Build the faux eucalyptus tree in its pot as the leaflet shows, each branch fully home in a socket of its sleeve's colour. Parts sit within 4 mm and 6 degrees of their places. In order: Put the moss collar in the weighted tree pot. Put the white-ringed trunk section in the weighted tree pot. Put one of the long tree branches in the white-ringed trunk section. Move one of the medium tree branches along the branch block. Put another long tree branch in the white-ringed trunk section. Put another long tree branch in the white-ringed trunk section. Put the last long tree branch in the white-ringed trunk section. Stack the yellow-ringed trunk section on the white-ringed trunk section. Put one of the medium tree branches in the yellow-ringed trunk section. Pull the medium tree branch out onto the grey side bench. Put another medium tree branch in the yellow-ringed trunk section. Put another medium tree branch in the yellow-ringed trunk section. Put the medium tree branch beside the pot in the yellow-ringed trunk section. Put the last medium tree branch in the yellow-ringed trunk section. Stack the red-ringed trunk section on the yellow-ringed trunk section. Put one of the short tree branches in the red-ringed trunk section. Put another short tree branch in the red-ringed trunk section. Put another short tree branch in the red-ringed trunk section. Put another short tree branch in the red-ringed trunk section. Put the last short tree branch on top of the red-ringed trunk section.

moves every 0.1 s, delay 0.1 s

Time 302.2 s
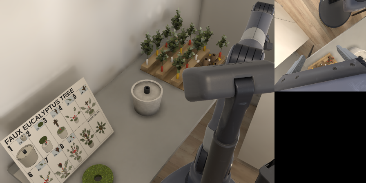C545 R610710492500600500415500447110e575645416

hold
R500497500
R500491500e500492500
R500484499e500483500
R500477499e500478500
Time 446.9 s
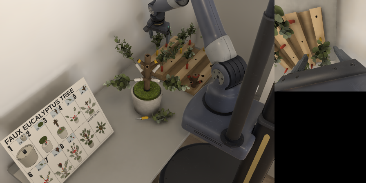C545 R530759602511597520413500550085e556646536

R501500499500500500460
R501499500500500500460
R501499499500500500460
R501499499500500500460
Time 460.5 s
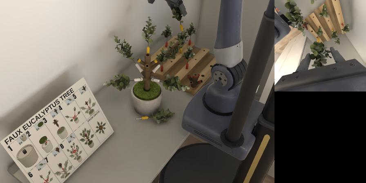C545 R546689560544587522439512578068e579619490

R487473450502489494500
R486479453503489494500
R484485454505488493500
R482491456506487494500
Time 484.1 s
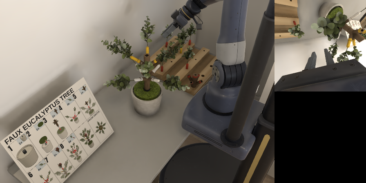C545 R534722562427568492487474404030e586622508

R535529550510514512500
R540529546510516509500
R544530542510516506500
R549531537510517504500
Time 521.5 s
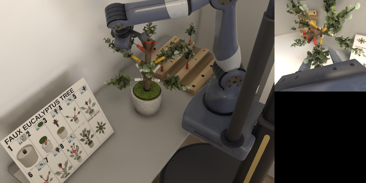C545 R492687496515585551481553418057e566620476

hold
hold
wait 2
R501500501500499500535
hold
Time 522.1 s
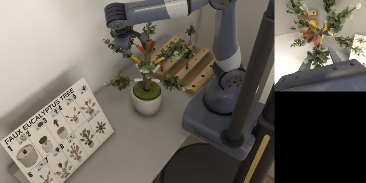C545 R492687496515585551481553417057e565621476

hold
hold
hold
hold
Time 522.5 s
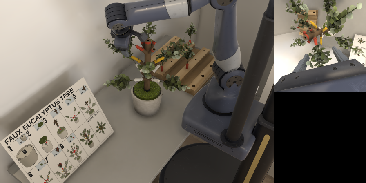C545 R492687496514585551481553417090e566620476

hold
hold
R500496499
R500491495
R498481489
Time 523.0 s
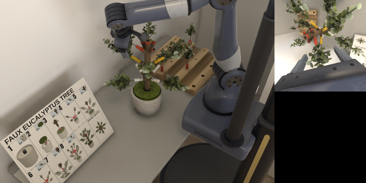C545 R492687495514585551481553417092e566621476

R496470483
R497461481499500502460
R502456484499500504460
R510451491498500507460
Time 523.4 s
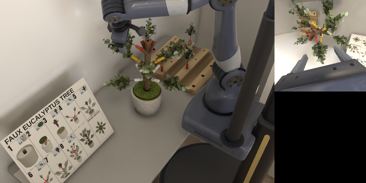C545 R490672488512586550480552417087e566620474

R518450501497500511460
R521456511495500511460
R518468518494499508465
R510482524494497503500
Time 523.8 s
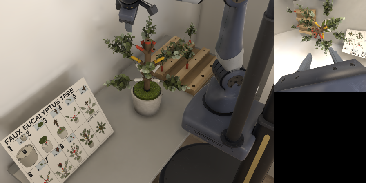C545 R497653489500589545474544414051e580618477

R503493530494496499500
R494506536492495495500
R488518543491494492500
R487527550490493491500
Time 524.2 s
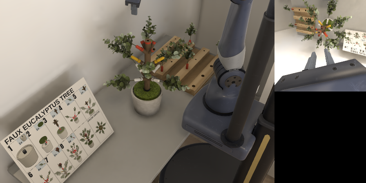C545 R497652503500594535481534408030e577618480

R489531554488493492500
R492532556488494494500
R496532557488494496500
R501532557488494497500
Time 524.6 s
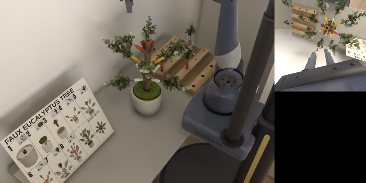C545 R493664523507598520492521402030e568620486

R506531557488494499500
R510531555488495501500
R514530555489495503500
R518530555490496504500
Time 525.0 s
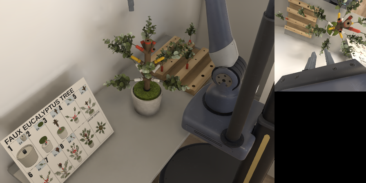C545 R495679550508600500502499400030e559626503

R521529554491496506500
R525529552491496507500
R529528551492497508500
R531527548493498509500
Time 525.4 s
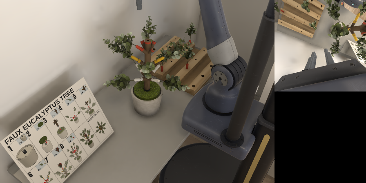C545 R505692574500599485509485402030e559633519

R535528547494498509500
R538527545496498510500
R540527542497499511500
R543526540497499511500
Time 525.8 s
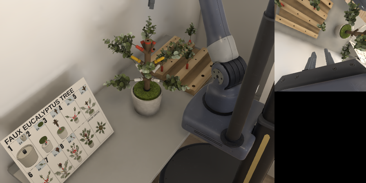C545 R521704594486596477515479403030e566640534

R545526538498500511500
R547525535500500512500
R549525533501501512500
R551525531502501512500
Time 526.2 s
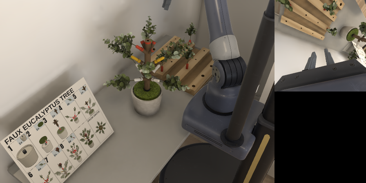C545 R541716611469591474519479404030e578648546

R552525528503501512500
R554524524504502511500
R557524521505503511500
R557523519507503511500
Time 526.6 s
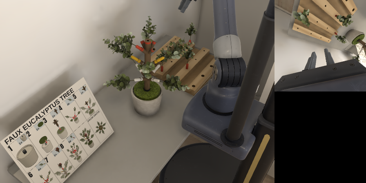C545 R564727622453586479520487403030e593656554

R558523516507503510500
R558523513508504509500
R559523510509504509500
R561522507509505509500
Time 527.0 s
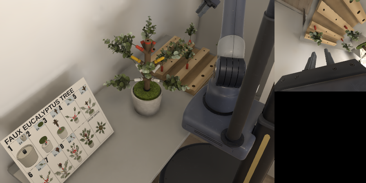C545 R589738629440579491516501401030e610665557

R561522503510505508500
R561522500511505507500
R561522498511506506500
R557523493509507506500
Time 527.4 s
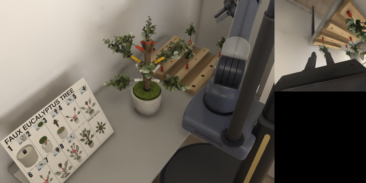C545 R613746631431572505509515402030e623672556

R547524487507506505500
R534520487505504504500
R515509493503502502500
hold
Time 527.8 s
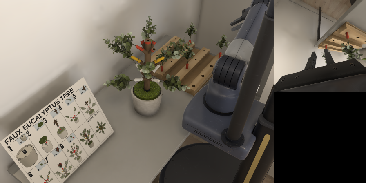C545 R634756626426565518499526404030e637680552

hold
R499500499
hold
hold
R498499498
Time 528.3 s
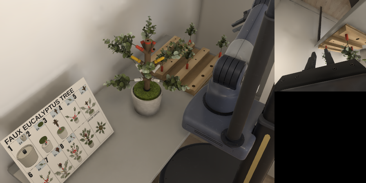C545 R635757626426565519499527404030e638680551

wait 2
R499499499
hold
R499500499
R502509490499501502500
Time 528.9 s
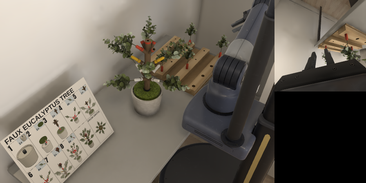C545 R634757626426565519499527404030e637679551

R506522477497503505500
R499529466494503508500
R486530460490502510500
R476527458488501510500
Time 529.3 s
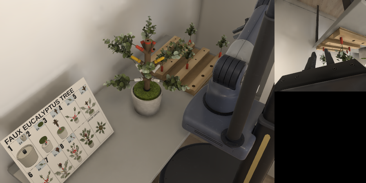C545 R634767615421559518493520402030e642681549

R473522460488500509500
R476516466489499507500
R483509476492499505500
R489505485496500503500
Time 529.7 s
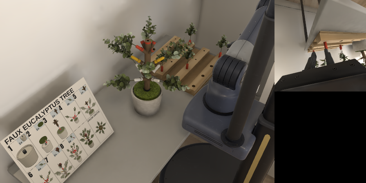C545 R624775599415551509491503400030e642682549

R495502493498500501500
R498500497
hold
hold
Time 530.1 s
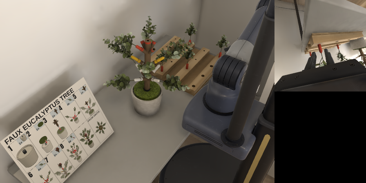C545 R622777596414550508491500400030e642681549

R495502500
R489505500
R482507501
R480508501
